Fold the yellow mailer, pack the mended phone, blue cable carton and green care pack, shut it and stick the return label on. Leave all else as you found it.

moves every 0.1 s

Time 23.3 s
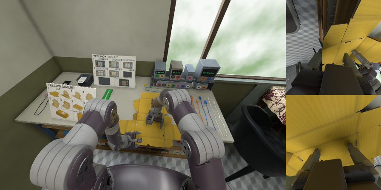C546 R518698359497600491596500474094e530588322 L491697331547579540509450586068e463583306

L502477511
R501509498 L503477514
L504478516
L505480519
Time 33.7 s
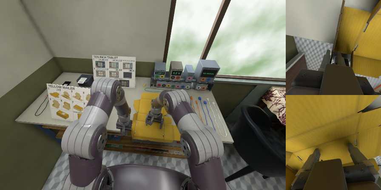C546 R518700359497599490597500474094e530589322 L465697340491599489599507487012e466574323

L501500499500500500478
hold
hold
hold
L502500499500500506500
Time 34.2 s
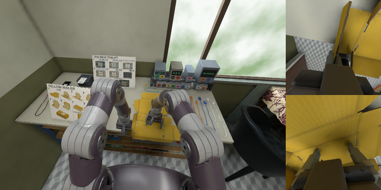C546 R518700359497599490597500474094e530589322 L465697340491599489599508487006e466574323

L504500498502500517500
L506494499502500516500
L506484499501501504500
L508477499500501493500
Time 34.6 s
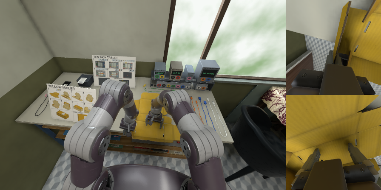C546 R517700359497599490597500474094e530589322 L467694340475596491596524487006e473574320

L511475499499500490500
L515477499499500490500
L519478498499500491500
L523482497500500493500
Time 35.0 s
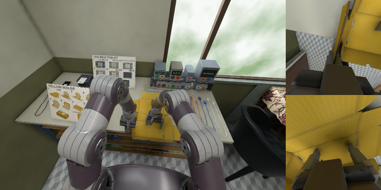C546 R518700359497599490597500474094e530589322 L473685339489599488599509487006e470566315

L525486496500500496500
L520491497501500498500
L511494498
L498497500501500498500
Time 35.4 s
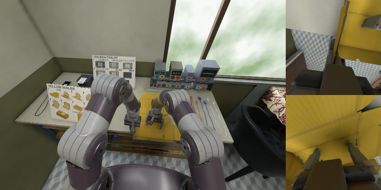C546 R518700359497599490597501475094e530589322 L480682338492599488599506487006e473564313

L485500502501500497500
L478504503500500495500
L477507503500500492500
L482507502500500493500
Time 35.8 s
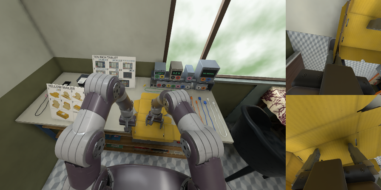C546 R518700359497599490597500475094e530589322 L473684339501599487599498487006e466565316

hold
L498498500501500500500
hold
L499498499
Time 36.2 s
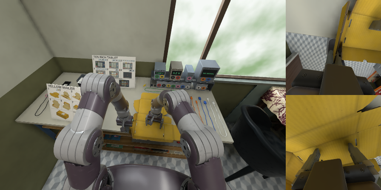C546 R517700359497599490597500474094e530589322 L471685339504599487599494487006e463565316

hold
L499500499501500501524
hold
hold
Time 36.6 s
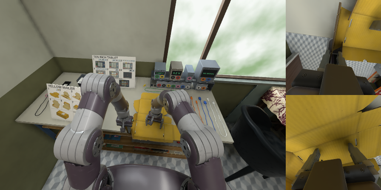C546 R518700359497599490597500474094e530589322 L471686339503599487599495487026e463565316

hold
L500491501500500500500
L499475503
L499463504
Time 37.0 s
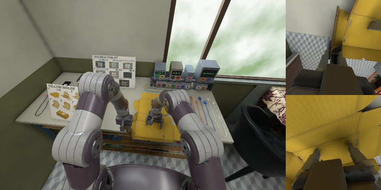C546 R518700359497599490597500474094e530589322 L471683340503599487599495487030e463562314

L499459504
L499468503
L499484501
hold
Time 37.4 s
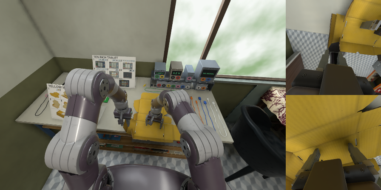C546 R518700359497599490597500474094e530589323 L470668342503599488599495487030e461555307

hold
hold
hold
R501482497499500500460 L501499499500500500540
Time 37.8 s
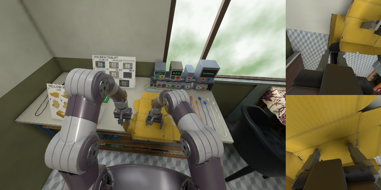C546 R518700358497599490597500474094e530589322 L470668342503599487599495487032e461555307

R504461497500500501460 L504500502501500500540
R514454497503499504460 L518499512505499499540
R528461494505497507460e527466480 L535500523509499499524
R541473493508496510460e536474478 L545503528511499499500e523508507
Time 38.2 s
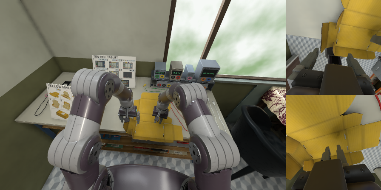C546 R526682357490599495597509477013e537574315 L480668348504600496599495487094e465556308

R547484493510495512477e541482480 L546508525510499499500e525510510
R550488494511495513500e542487484 L544516516507499501500e528515512
R549492497510496513500 L541526507504499502500e531522513
R546501506511498514500 L533535502503500502500e530526516
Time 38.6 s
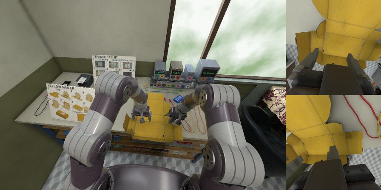C546 R544678355473596508595528485000e554569308 L495675354502600504599499488094e476562312

R543511516511500515500 L523543500502500501500
R537520525510501515500 L512549500
R530526529508502516500 L504549500
R519532532504500516500 L500536499
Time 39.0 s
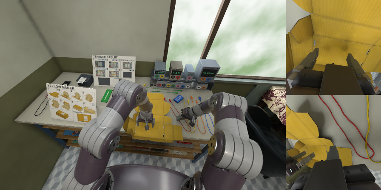C546 R561688366449583521583554489000e571583312 L502696354500600505599500488094e484576320

R509533530501499515500 L499521498
R501522518500499509500 L499513499
R498508506 L499511499
R497500500501500500500 L498506498
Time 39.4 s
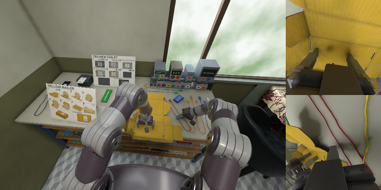C546 R563695373439577521577563491000e578600318 L502701355501600506599500488094e485581323

hold
hold
hold
hold
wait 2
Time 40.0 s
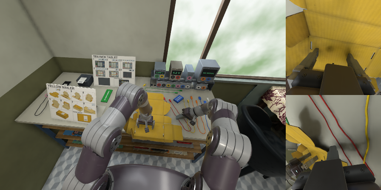C546 R563695373439577521577563491000e578601319 L502701355501600505599500488094e486581323

R498498499
hold
hold
hold
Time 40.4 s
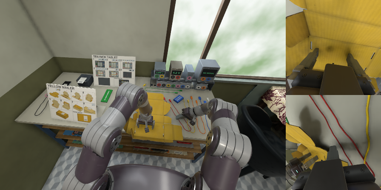C546 R562695373439577521577563491000e577600319 L502701355501600505599500488094e486581323

R485505502
R472508503500500499500
R472500498502502497500
R479489491505504495500
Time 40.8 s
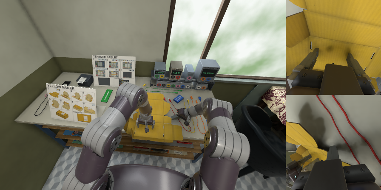C546 R554696373442578524579561491000e572599319 L501701355500600505599500489094e485581323

R481483484505504495500
R478484481505504495500
R476486484506504493500
R474491487506504492500
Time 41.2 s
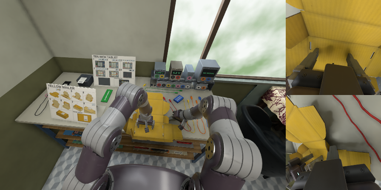C546 R545690367452581534584554491000e564586312 L502701355500600505599500489093e486581323

R473496492504503490500
R472501496502502488500
R473509500500501489500
R476514501499500491500
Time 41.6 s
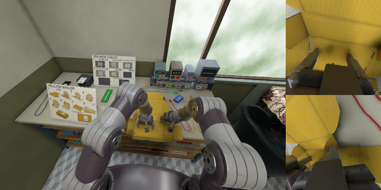C546 R535691366465586538590542490000e552583308 L502701355500600505599500489093e486581323

R486510501499500495500
R497502499500500499500
R513491498501500505500
R526484498501500511500
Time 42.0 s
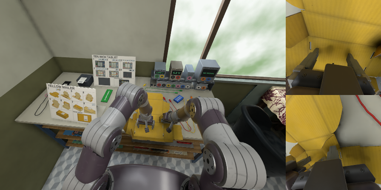C546 R535691366465585538590542490000e551583308 L502701355500600505599500489093e486581323

R532488502498498514500
R533497502495496514500
R531499483494496507500
R527496460494496499500
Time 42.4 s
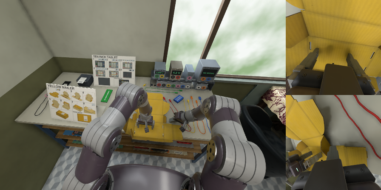C546 R549689361451582531584554490000e565584309 L501701354500600505599500489093e485581323

R521495446492496495500
R516499444490495494500
R512503443489495494500
R506506442489494494500
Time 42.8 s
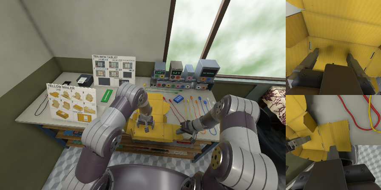C546 R555689341455588518588547490000e569576302 L502701355500600505599500489093e486581323

R492509445490495495500
R478512450492496497500
R468514455495497498500
R466514461497498498500
